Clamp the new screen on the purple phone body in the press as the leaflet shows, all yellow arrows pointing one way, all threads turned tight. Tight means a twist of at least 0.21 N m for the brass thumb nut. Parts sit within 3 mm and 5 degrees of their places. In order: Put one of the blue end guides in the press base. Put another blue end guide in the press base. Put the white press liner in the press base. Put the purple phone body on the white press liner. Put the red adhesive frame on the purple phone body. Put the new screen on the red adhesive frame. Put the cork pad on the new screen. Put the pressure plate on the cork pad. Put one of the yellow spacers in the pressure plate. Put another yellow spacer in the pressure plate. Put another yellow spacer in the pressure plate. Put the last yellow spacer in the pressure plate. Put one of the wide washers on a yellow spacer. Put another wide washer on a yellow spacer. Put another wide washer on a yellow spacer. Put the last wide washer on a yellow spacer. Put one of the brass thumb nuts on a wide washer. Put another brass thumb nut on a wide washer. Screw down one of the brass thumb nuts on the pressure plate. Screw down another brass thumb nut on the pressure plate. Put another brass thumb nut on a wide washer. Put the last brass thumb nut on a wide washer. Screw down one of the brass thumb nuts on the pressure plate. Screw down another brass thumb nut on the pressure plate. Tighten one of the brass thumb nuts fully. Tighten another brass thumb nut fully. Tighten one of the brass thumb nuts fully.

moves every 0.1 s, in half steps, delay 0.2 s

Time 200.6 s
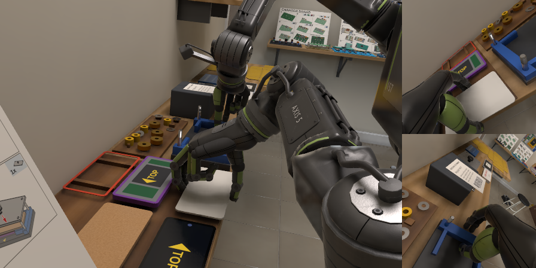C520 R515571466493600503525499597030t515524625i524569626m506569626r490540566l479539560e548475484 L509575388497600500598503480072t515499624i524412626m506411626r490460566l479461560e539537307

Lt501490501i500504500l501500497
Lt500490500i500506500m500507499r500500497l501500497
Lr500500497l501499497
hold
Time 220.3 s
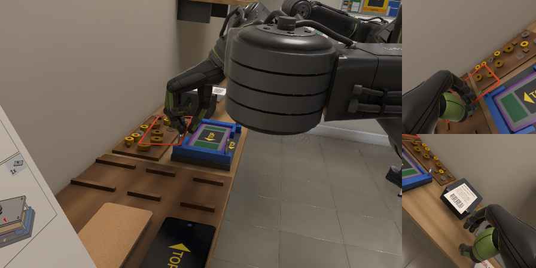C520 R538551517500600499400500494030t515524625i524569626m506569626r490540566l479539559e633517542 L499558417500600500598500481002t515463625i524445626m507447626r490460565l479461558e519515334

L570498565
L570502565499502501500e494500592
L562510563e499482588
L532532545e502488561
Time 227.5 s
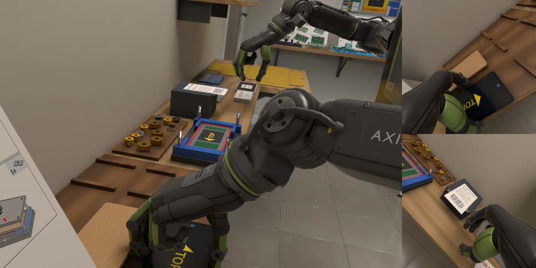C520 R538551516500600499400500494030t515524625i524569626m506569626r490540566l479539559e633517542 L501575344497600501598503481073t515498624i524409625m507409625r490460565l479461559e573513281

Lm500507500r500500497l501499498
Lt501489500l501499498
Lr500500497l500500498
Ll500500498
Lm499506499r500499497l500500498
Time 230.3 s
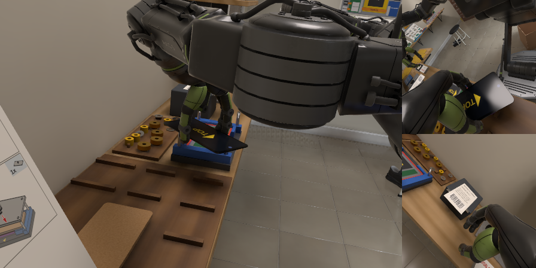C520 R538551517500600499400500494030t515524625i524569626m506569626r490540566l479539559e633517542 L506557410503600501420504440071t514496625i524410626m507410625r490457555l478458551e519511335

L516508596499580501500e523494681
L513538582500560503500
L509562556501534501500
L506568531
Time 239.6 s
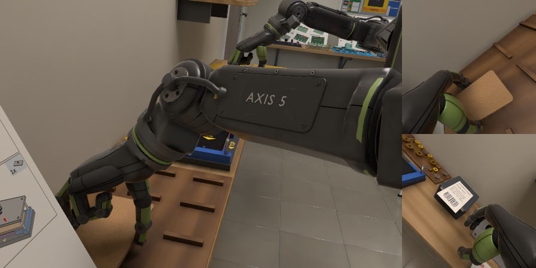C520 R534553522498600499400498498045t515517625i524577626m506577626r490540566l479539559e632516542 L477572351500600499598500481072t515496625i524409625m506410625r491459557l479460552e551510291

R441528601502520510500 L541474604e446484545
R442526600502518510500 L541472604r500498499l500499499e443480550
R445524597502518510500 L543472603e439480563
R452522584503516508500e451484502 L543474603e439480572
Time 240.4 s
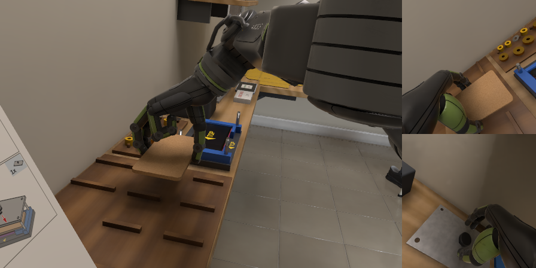C520 R511565563488599502403487523048t515515625i524578625m506578626r490540566l479539559e614507544 L493560393500600499598500481072t515496625i524409625m506410625r490457556l478458551e529504313

L540476603e463480607
L538478604503500500500e472482612
L538482604e481486612
L535508596
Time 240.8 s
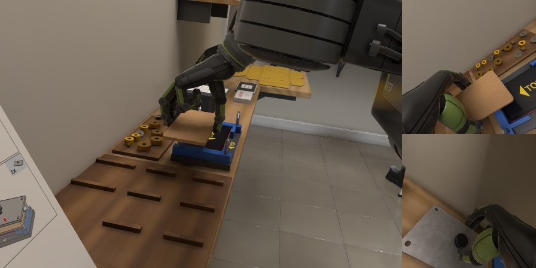C520 R510565564486599503404486524048t515515625i524578625m506578626r490540566l479539559e614507544 L502555416500600499598500481072t515496625i524409625m506410625r490457556l478458551e519499336

L531538583
L521560559
L510564532
R501496496 L504542513
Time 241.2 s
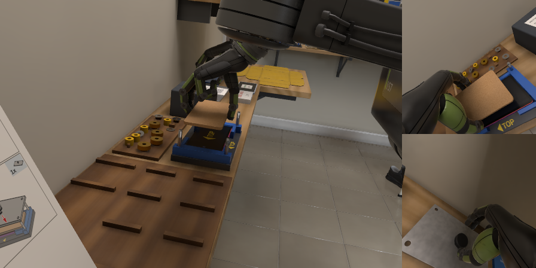C520 R510565564486599503404486524048t515515625i524578625m506578626r490540566l479539559e614507544 L509557438500600500598500481072t515496625i524409625m506410625r490457556l478458551e516500359

hold
hold
hold
hold
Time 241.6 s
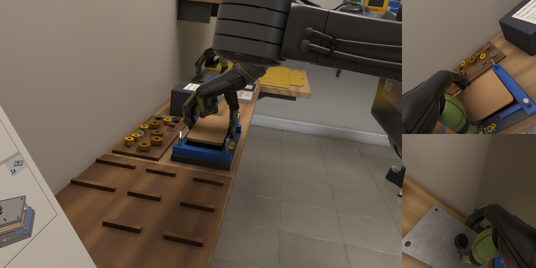C520 R510565564486599503404486524048t515515625i524578625m506578626r490540566l479539559e614507544 L510567443500600500598500481072t515496625i524409625m506410625r490457556l478458551e516506364

hold
L501498496
hold
L501498496
hold
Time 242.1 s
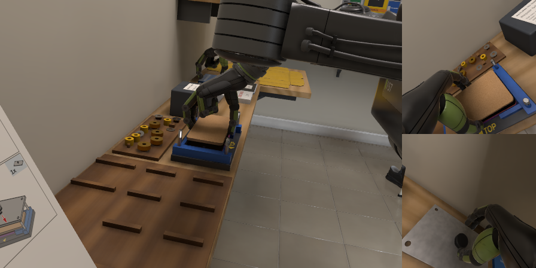C520 R510565564486599503404486524048t515515625i524578625m506578626r490540566l479539559e614507544 L510567443500600500598500481072t515496625i524409625m506410625r490457556l478458551e516506364

hold
L501504499497500500500
L503510500494502500500e502498516
L504514501e502500516
L503512500
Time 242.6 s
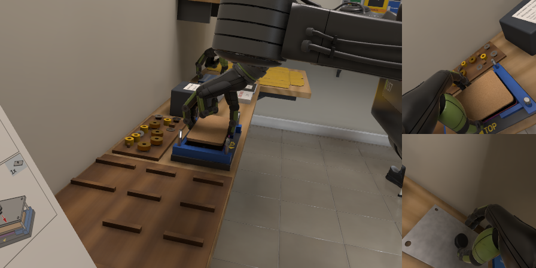C520 R510565564486599503404486524048t515515625i524578625m506578626r490540566l479539559e614507544 L510567442500600499598500481072t515496625i524409625m506410625r490457556l478458551e516506364

hold
hold
hold
Lt500491500i499504500m500505499
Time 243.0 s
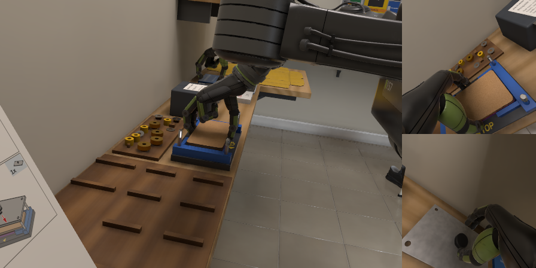C520 R510565564486599503404486524048t515515625i524578625m506578626r490540566l479539559e614507544 L510570443500600497598499480072t515496625i524409625m506410625r490457556l478458551e516506366

Lt500497500i500501500m500502500
Lt500501500i500499500m500499500
Lt500503500i500497500m500497500
Lt500505500i500495500m500495500
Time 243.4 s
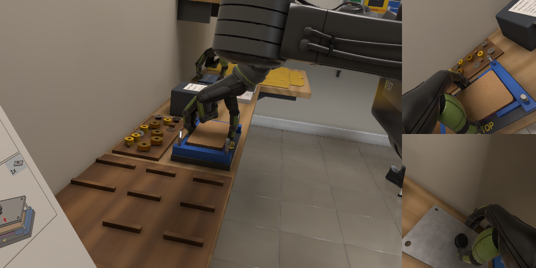C520 R510565564486599503404486524048t515515625i524578625m506578626r490540566l479539559e614507544 L510570443500600497598499480073t515497624i524409625m506409625r490457556l478458551e516506366

Lt500505500i500495500m500495500r500502504l500502504
Lt500503500i500497500m500497500l500501503
Lr500502507l501502506
Lr500500504l500500503
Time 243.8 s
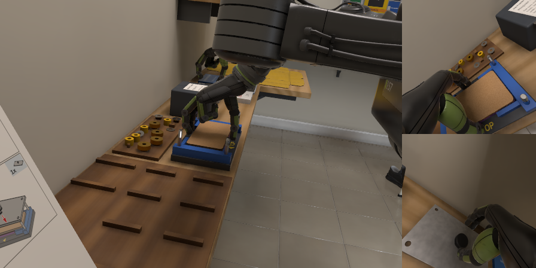C520 R510565564486599503404486524048t515515625i524578625m506578626r490540566l479539559e614507544 L510570443500600497598499480084t515503624i524403625m506404625r490459559l478460554e516506366

Lr500500504l500500503
Lr500500502l500500502
Li500501500r500500502
Lr500500502
R501500499 Ll501500501
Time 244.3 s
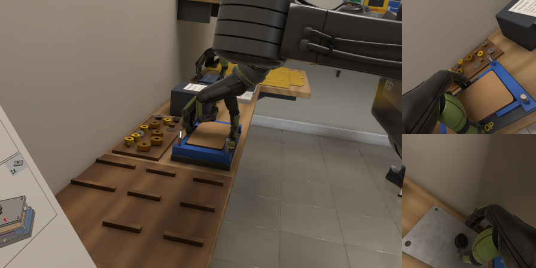C520 R510565564486599503404486524048t515515625i524578625m506578626r490540566l479539559e614507544 L510570443500600497598499480084t515503624i524403625m506404625r490459564l478460558e516506366

R503510500500502500500 Lr500501501
R503522503e497516503 Ll500501501
R503528503e494514500 Ll500501501
R504526501
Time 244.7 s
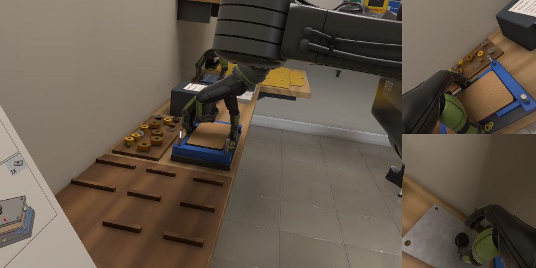C520 R510567565486599503404486524048t515515625i524578625m506578626r490540566l479539559e613507544 L510570443500600497598499480084t515503624i524404625m506404625r490460566l479460559e516506366

R501510499
hold
hold
Rt500507500i500494501m500493500
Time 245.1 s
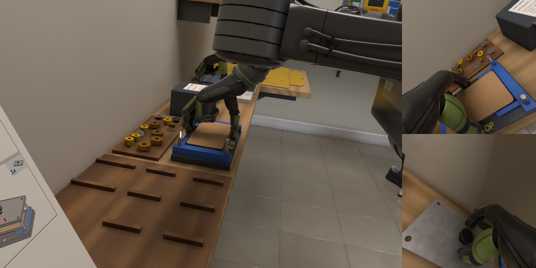C520 R510571565486599503404486524048t515515625i524578625m506578626r490540566l479539559e613509544 L510570443500600497598499480084t515503624i524404625m506404625r490460566l479461560e516506366

Rt500513500i500488501m500487500
Ri500488500m500487499
Rt500505499i500497499m500498499
Rt501506498i499497499m500498498r500500499
Rt502515496i499493498m499493497r500500497l500500498
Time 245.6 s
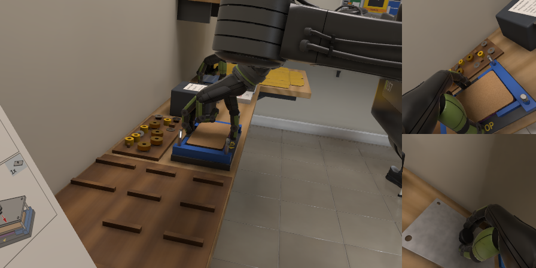C520 R511571565486599503404486524030t515524625i524569626m507568626r490540566l479539559e613509544 L510570443500600497598499480084t515503624i524404625m506404625r490460566l479461560e516506366

R501496496t502522493i499489497m499489496l501500497
Rr500500497
Rt502522494i498488497m500489497r500500497l501501497
Rr500500497
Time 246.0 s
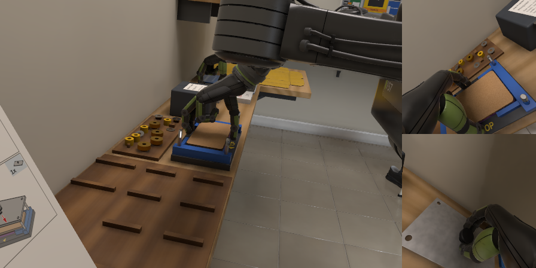C520 R511572565486599503404486524028t515526624i524568625m506568625r490540564l479539558e613509544 L510570443500600497598499480084t515503624i524404625m506404625r490460566l479461560e516506366

Rr500500497l500500498
Rr500500497l500500498
hold
Rt503522493r500501498l500501498
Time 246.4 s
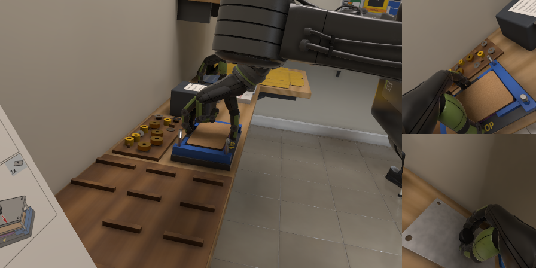C520 R511572565486599503404486524027t514526624i524568625m506567625r490540559l479539554e613509544 L510570443500600497598499480084t515503624i524404625m506404625r490460566l479461560e516506366

hold
R501494496
Rr499501499l500501499
hold
R500494497
Rr500501499l500501499
hold
R504484496 L501480493
R507466496 L500448486
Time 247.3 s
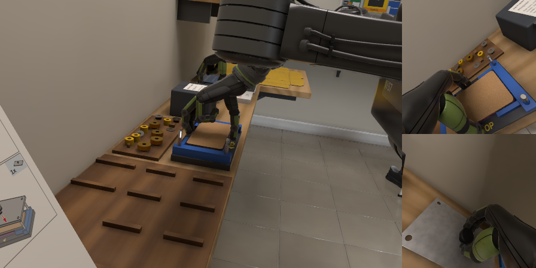C520 R510572565486599503404486524027t515526624i524568625m506567625r490542556l478542551e613509544 L510570443500600497598499480084t515503624i524404625m506404625r490460566l479461560e516506366

R521444490 L499434458500504500500
R542424480 L500450414500508500500e503468408
R560418475 L498470384501510501500e511478380
R562418474 L497480374501512501500e522492362
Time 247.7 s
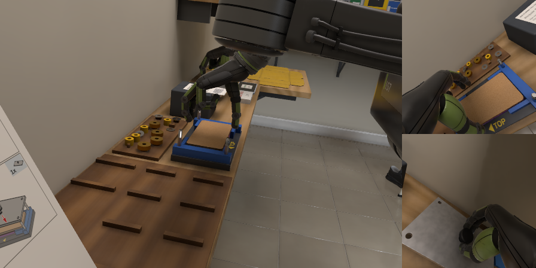C520 R513565564486599503404486524027t515526624i524568625m506567626r490542556l478542551e616509544 L510560437500600497598499478084t515503624i524404625m506404625r490460566l479461560e516502360

R555426464 L495484373501512499500e537500358
R543436447 L494484374501512499500e556498356
R526454427t501522493m500490496r500501500 L495484376500512500500
R504474412 L497484374500512500500
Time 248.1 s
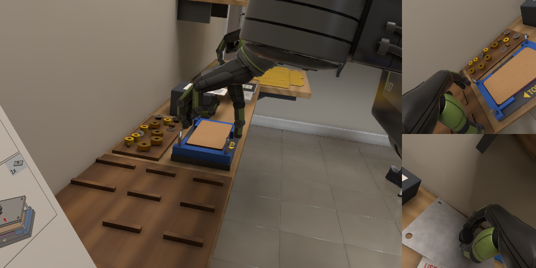C520 R526549557486599503404485525027t515526624i524568625m506567625r490542556l478542551e630513543 L509556410500600499595500470084t515503624i524404625m506404625r490460566l479461560e521499331

R489488403 L495484373500512500500
R484494401500498497500 L495484373500512500500
R484494401 L497486383501510499500
R484496404500498500500 L497488400501508499500
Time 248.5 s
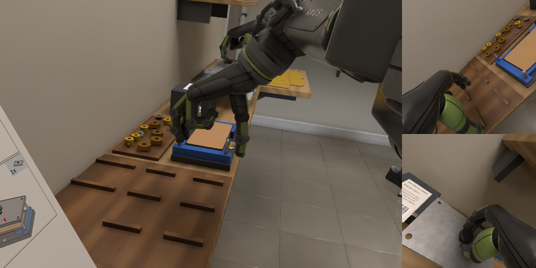C520 R526545538486599503404486524027t515526624i524568625m506567625r490543556l478542551e631514543 L508553383499600500592501461084t515503624i524404625m506404625r490460566l479461560e540502300

R484496404499498501500 L498490431500506500500
R484496404 L498494467
R483496405500498500500e439462500
R483496405
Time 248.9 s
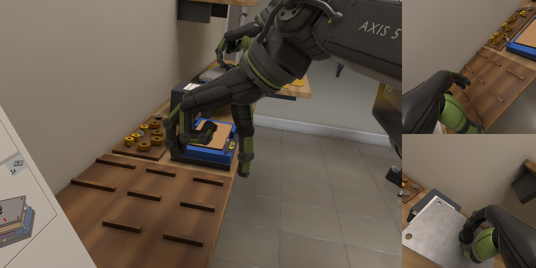C520 R522545517486599503404486523027t515526624i524568625m506567625r490543556l478542551e622510544 L507551365499600501590501456084t515503624i524404625m506404625r490460566l479461560e561507285

R483494405500498500500
R486496403
R484494401499498501500
R486494403
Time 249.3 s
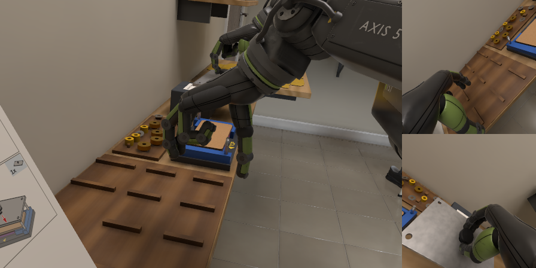C520 R518546497487599503403486522027t515526624i524568625m506567625r490543556l478542551e607501543 L507551365500600500590500456084t515503624i524404625m506404625r490460566l479461560e562508285

R486496405500498500500e406460459
R487498404500498500500e406460451
R489500405t500522494e407470443
R490502404e408478436
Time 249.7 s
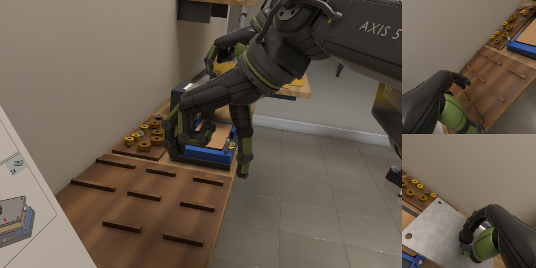C520 R514546476486599503403486521027t515526624i524568625m506567625r490543556l478542551e587494537 L507551365500600500590500456084t515503624i524404625m506404625r490460566l479461560e562508285

R493504404499498501500e413482426
R493504404e420484425
R494510417e431494428
R496520435e445506441
